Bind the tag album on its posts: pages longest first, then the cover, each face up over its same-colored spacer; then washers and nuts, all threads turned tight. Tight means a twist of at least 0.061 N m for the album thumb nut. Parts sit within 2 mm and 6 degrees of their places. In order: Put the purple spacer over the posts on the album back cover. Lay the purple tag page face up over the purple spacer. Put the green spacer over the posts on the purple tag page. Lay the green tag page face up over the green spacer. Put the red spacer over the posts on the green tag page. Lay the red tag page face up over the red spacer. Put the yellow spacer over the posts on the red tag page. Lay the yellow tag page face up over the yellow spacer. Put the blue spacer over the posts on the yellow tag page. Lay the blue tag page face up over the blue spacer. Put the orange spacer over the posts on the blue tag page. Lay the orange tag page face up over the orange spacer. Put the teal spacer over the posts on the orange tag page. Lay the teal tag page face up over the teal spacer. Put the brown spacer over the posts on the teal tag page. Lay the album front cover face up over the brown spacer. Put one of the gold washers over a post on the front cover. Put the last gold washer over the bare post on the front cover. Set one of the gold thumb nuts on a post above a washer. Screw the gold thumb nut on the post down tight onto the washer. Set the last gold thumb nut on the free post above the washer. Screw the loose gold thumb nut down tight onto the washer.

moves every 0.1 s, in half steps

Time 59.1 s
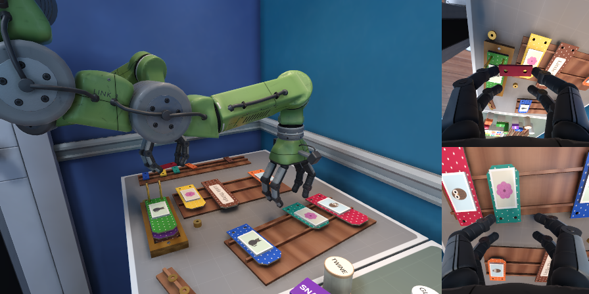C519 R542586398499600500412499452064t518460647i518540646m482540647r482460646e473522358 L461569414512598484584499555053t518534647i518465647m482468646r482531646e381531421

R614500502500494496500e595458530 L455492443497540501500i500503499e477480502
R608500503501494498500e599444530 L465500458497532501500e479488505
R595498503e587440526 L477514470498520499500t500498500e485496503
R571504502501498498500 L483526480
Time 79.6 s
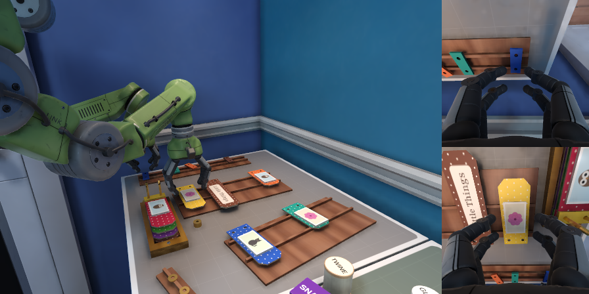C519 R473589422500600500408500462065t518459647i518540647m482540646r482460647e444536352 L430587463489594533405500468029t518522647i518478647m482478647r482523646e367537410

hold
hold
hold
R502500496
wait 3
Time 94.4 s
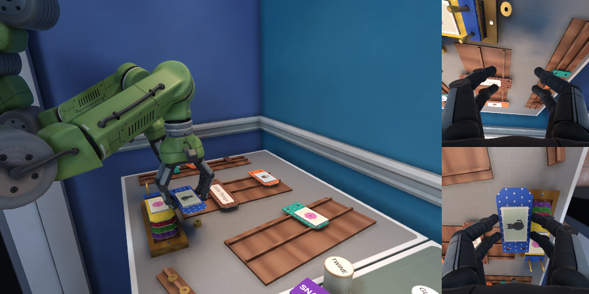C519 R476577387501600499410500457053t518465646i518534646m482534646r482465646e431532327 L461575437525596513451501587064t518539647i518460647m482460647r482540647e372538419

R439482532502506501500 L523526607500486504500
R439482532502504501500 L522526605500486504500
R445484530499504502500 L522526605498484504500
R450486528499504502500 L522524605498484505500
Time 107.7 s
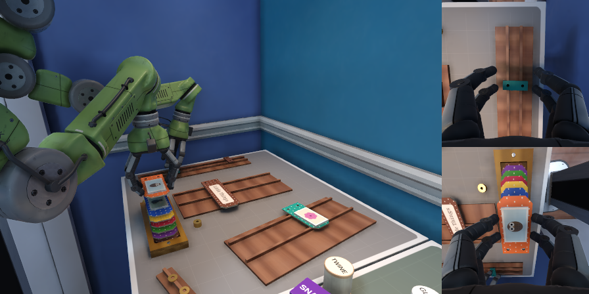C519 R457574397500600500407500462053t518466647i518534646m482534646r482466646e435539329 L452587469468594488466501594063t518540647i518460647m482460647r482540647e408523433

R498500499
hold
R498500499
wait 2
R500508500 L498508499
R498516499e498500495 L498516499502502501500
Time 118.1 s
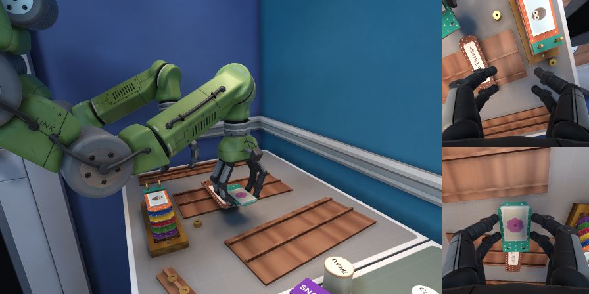C519 R507580392500600500411500455053t518465647i518534647m482534647r482466647e451538345 L468575428508597478400508501062t518539646i518461646m482461646r482539646e390535421

R433488507500502500500 L545510574515538491500
R431488506500502500500 L544510573515538491500
R434488505499504502500 L544510573517538492500
R432488504499504502500 L545510571516538494500
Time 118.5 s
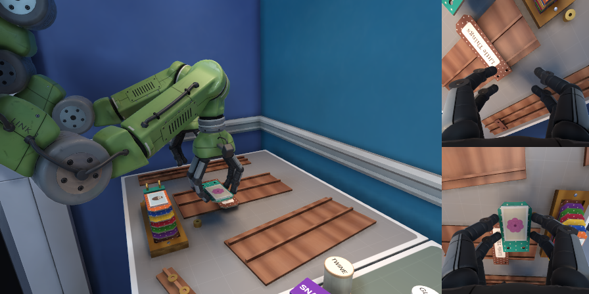C519 R493578393501600500410501457053t518465647i518534647m482534647r482466647e443538341 L477577444507599486405511529062t518539646i518461646m482461646r482539646e402534425

R433488507e471488476 L545512571516536494500e531498514
R434488505500504500500 L545512571517536492500
R434486505501504503500 L545510571515538491500
R432488504501504503500 L545510569514538493500
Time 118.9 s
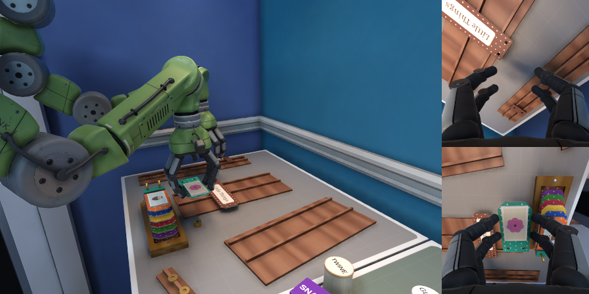C519 R480575395501600500409501459053t518465647i518534647m482534647r482466647e438537335 L487580459509599493417511554062t518539646i518461646m482461646r482539646e411532431

R433488507 L544510568516538494500
R436488506500502500500 L544512568517538492500
R438488505499504502500 L544512568517538492500
R441490504 L544512568515536491500
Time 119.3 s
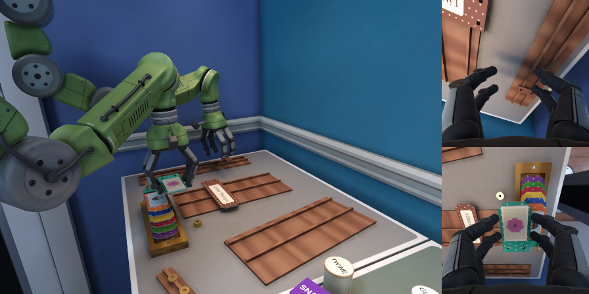C519 R467573396501600500408500461053t518465647i518534647m482534647r482466647e435536331 L496582474512599501435507576062t518539646i518461646m482461646r482539646e420530437

R447492504 L542512567515536491500
R454494503500502500500 L539512564515536491500
R464496501 L537510559514534493500
R474504499 L529508546511528494500
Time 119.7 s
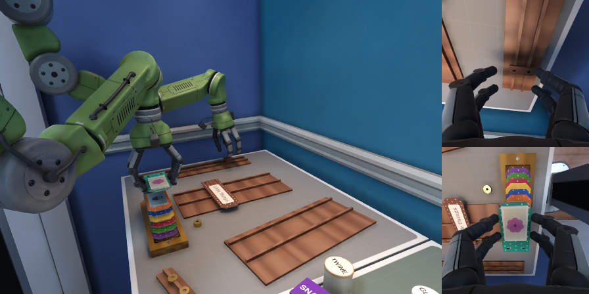C519 R458572397501600500408501462053t518465647i518534647m482534647r482466647e435536329 L504585487517598506456502590062t518539646i518461646m482461646r482539646e427527443

R483512499 L519506531509520495500
R491512500 L510510516506510496500
R496508498 L506514507503504497500
hold
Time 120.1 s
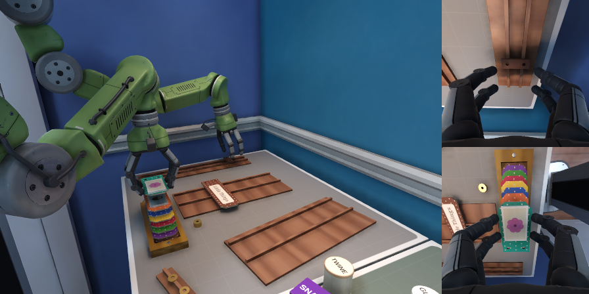C519 R457574397501600500408500462053t518465647i518534647m482534647r482466647e435537328 L507587491519598508462500593062t518539646i518461646m482461646r482539646e429527445

hold
hold
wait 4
R499506502500502500500 L499506497
R499514502 L499514497500498500500
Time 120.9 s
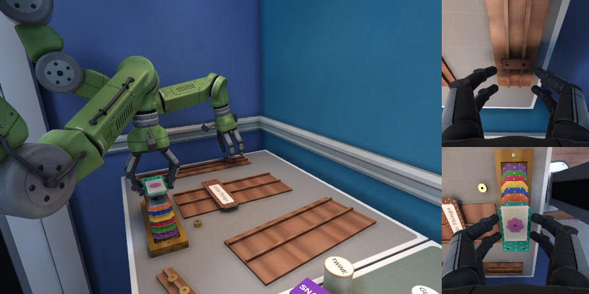C519 R457574397500600500407500462053t518465647i518534647m482534647r482466647e435537328 L507588491519598508462500593062t518539646i518461646m482461646r482539646e429527445

R497520501 L498520499
R498522499e498506495 L498520499
R498518499e498502495 L498520499
R499512497 L498514499
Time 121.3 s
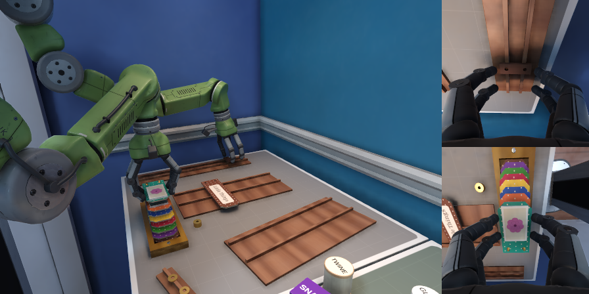C519 R457579398500600500407500463053t518465647i518534647m482534647r482466647e434539328 L507592491519598508461500592062t518539646i518461646m482461646r482539646e429528445

R499506497
hold
L501498498
hold
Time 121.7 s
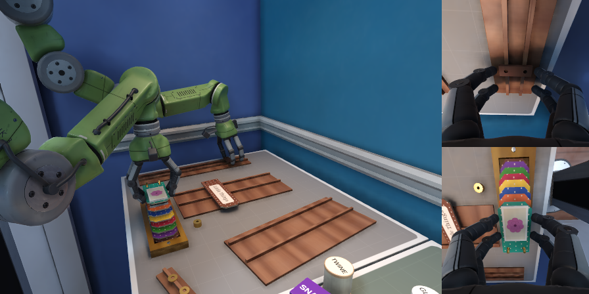C519 R457580397500600500407500463053t518465647i518534647m482534647r482466647e434539327 L507593491519598508461500592062t518539646i518461646m482461646r482539646e429528445

R498500499 Lt500497500i500503500m500503500r500497500
R498506499 Lt500495500i500505500m500505500r500495500
R498510499
R498508499 Lt500499500i500502500m500502500r500498500
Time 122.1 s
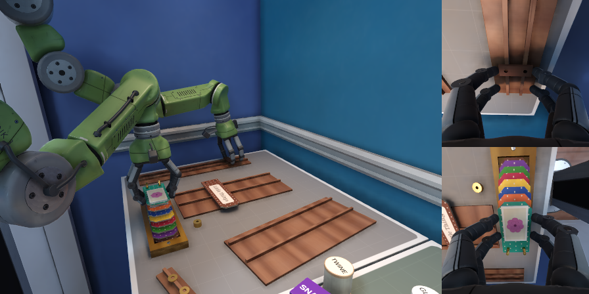C519 R457581397500600499407500463053t518465647i518534647m482534647r482466647e434540327 L507593491519598508461500592054t518535646i518465646m482465646r482535646e429528445

Lt500497500i500504500m500504500r500496500
hold
Li500504500m500504500
Lt500497500i500505500m500503500r500497500
hold
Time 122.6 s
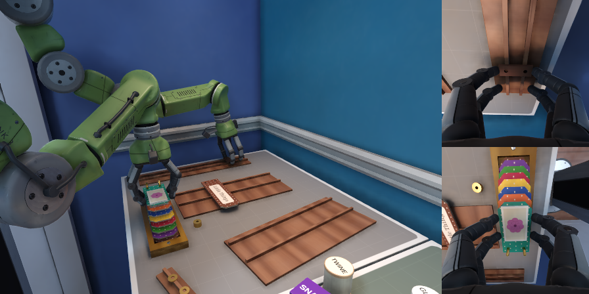C519 R457581397500600500407500463053t518465647i518534647m482534647r482466647e434540327 L507593491519598508461500592053t518534647i518466647m482469646r482531646e429528445

Lt500496500m500502500
Lt500497500m500501500
Ri500498500m500498500r500502500 L498498499i500503500m500499500r500501500
Rt500501500i500499500m500499500r500501500 L498490499t500498499
Rt500499500i500501500m500501500r500499500 L496480498m500498500r500502500
Rt500498500i500501500m500501500 L493468492500502500500i500503499
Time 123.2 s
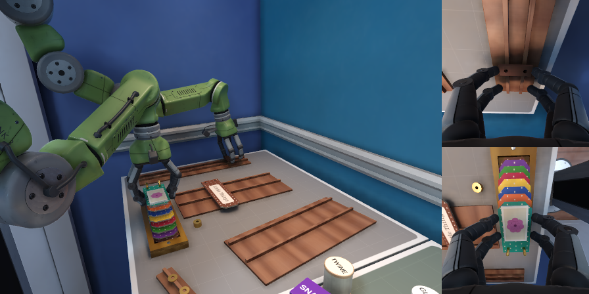C519 R457581397500600500407500463054t518465647i518535647m482535647r482465647e434540327 L507591491519598508461500592053t518534646i518465647m482469646r482531646e429528445

Rt500498500i500502500m500502500r500498500 L482462483500508500500
Rt500497500i500503500m500503500r500497500 L465466466500522500500i500504499m500501500r500499500
Rt500496500i500505500m500505500r500495500 L448476450500532500500t500496500i500506500m500503500r500497500
Rm500504500 L440482439500538500500
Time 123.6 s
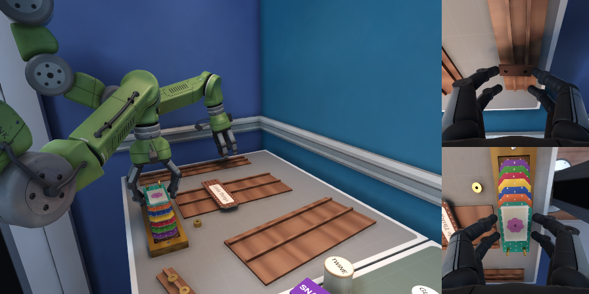C519 R457581398500600500407500463060t518462647i518538647m482538647r482462647e434540327 L500585485520598506474500597053t518534646i518466647m482469646r482531646e422530441

R499498497 L437482436500540500500
R499490497 L437484436499540502500i500505499
R500478500 L440484435499540502500t500497500i500504499m500499500r500501500
R505458504 L441484431499540502500t500498500m500498500r500502500
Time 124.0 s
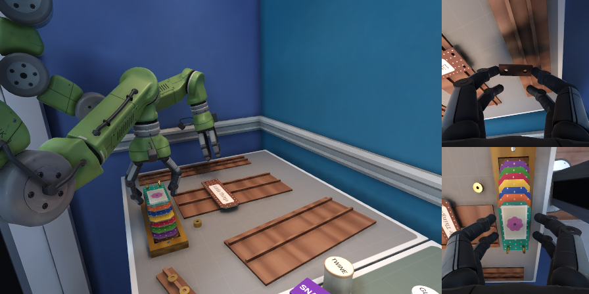C519 R457579397500600500407500463064t518460647i518540647m482540647r482460647e434539328 L488581472521598500502499600052t518534647i518466647m482471646r482529646e409533432

R514444513 L444484430499540502500i500503499
R539452535 L447482429499540502500m500498500r500502500
R565472560 L447482428499540502500
R582496575500498500500 L450484427499540502500i500502500
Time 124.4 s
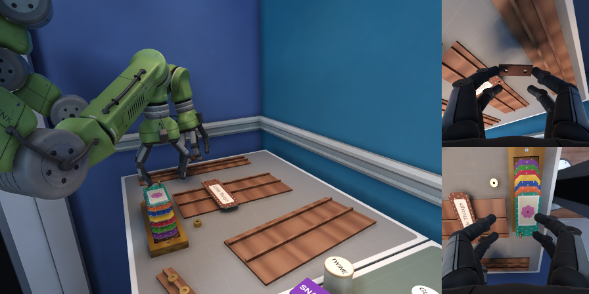C519 R465570404500600499407500463065t518460647i518540647m482540647r482460647e438534338 L477577457520598495529499596053t518534647i518466646m482469646r482531646e398533425

R585512579 L453486426497542501500m500499500
R587520579 L456484423497542501500r500501500
R583522578 L459482422499540502500t500498499
R575532572 L460482418499540502500
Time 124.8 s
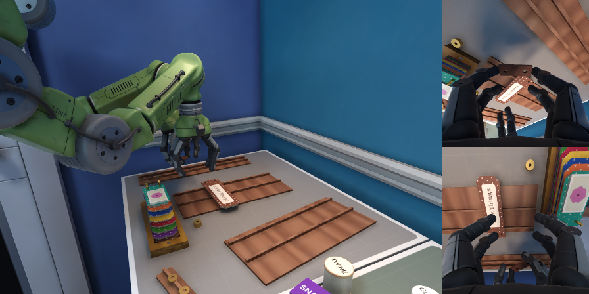C519 R482574421499600499408499462065t518460647i518540647m482540647r482460647e448533356 L468574442518598489555499584053t518534647i518465647m482468646r482532646e388531420

R565546560 L461484416497540501500
R543556540 L464484415498542499500i500504499m500501500r500499500
R521558521 L467484414500542500500t500496500i500507499m500503500r500497500
R506546507 L469482413499540502500m500504500r500496500
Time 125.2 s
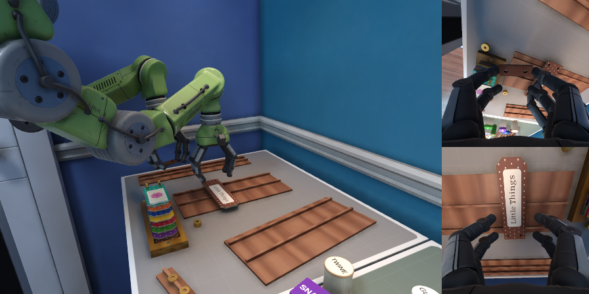C519 R492584430499600498408499462065t518460647i518540647m482540647r482460647e454535365 L461571425514598485576499564053t518534646i518466646m482469646r482531646e379528418

R500530500 L471482414499538502500
R498514499503498499500 L475486425497538501500i500505500m500501500r500499500
Re495472491 L479492440497536501500t500497500i500504500m500498500r500501500
Re500498500 L485508456498524499500r500502500e497514507
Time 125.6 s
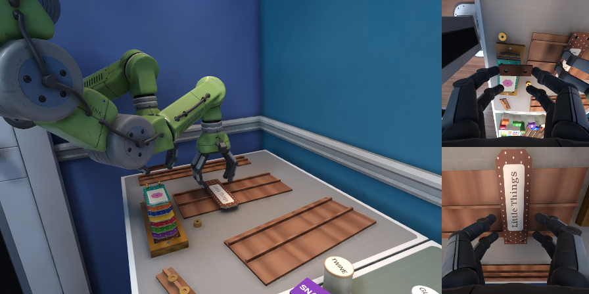C519 R492588430500600500408500461065t518460647i518540647m482540647r482460647e454536365 L455568410509598482591500542052t518534647i518466647m482471646r482529646e376526420

R499500497e500496500 L489522466500512500500t500498499i500503499e497528507
L492526479m500498500r500502500
L496520489
L497512497t500498500
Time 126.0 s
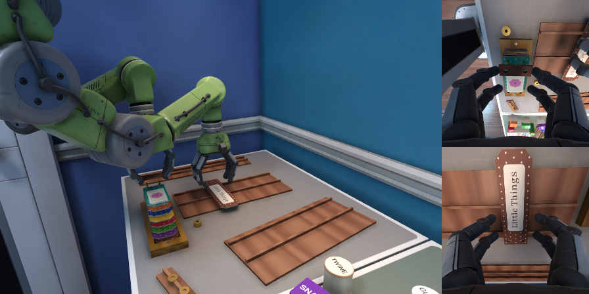C519 R492589430500600500408500461065t518460647i518540647m482540647r482460647e454536364 L454572405508598481593500537053t518534646i518466646m482469646r482531646e375531421

L499504497498500499500i500503500
Lt500497500i500504500m500501500r500499500
hold
hold
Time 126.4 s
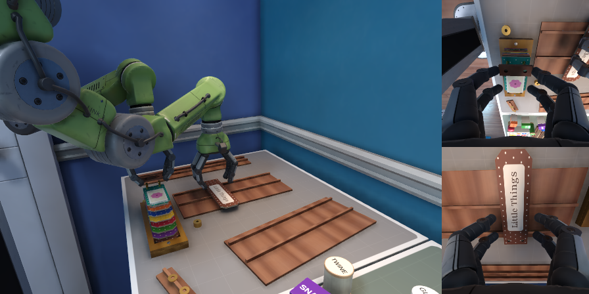C519 R492589430500600500408500461065t518460647i518540647m482540647r482460647e454536364 L454573405508598481593500537053t518534647i518465647m482469646r482530646e375531421

R497500503 L497498501r500501500 B500500497
R491498509500498500500 L495498506500498500500t500498499i500503499m500499500 B500499494
R486498516500496500500 L491500509500494500500 B500499489
R485498519500494500500 L488500512502494501500t500498500i500503500 B501498486
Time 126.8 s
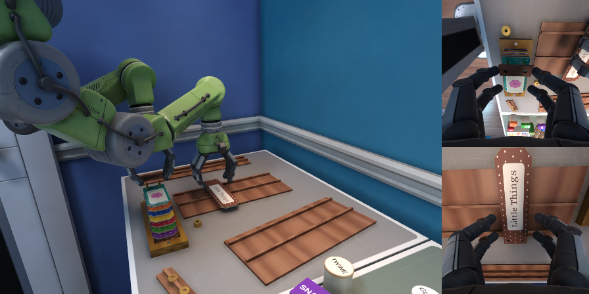C519 R492588431500600500408500461065t518460647i518540647m482540647r482460647e454535364 L454573405508598480593500538053t518534646i518465646m482468646r482531646e374531421

R481500522500492500500 L485500513502494501500 B501498482
R477500527502492501500 L486500518500492500500t500496500i500506500m500502500r500498500 B501498480
R477498530502492501500 L486500518500490500500 B500498479
R476498529500492500500 L482500519500492500500t500497499i500504499m500501500r500499500 B501498478
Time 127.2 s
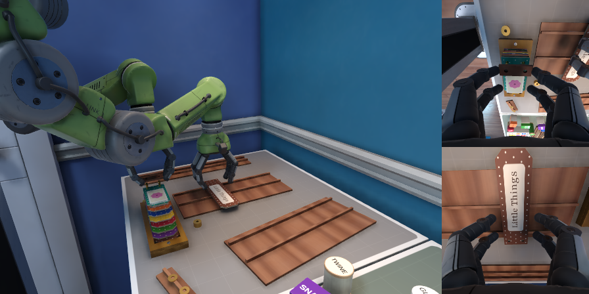C519 R492589430500600500408500461065t518460647i518540647m482540647r482460647e454534364 L454573405508598481593500538052t518534647i518466647m482470646r482530646e374530421

R476498530501492498500 L483498517500492500500 B501498479
R478498526501492498500 L484498515500492500500t500498500i500503499m500499500r500501500 B501498480
R482500523502492501500 L487500513502492501500m500498500r500502500 B500498483
R486498518 L491500510 B500499486
